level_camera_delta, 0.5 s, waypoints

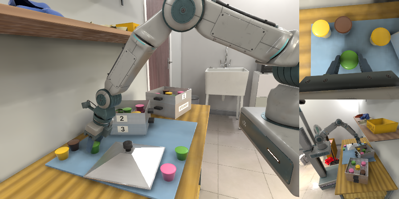R -239 343 588, -41 90 15, 35 0 94, 47. Camera 382, -1 27 96, 100 4 0

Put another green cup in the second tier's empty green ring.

R503469503500501500499
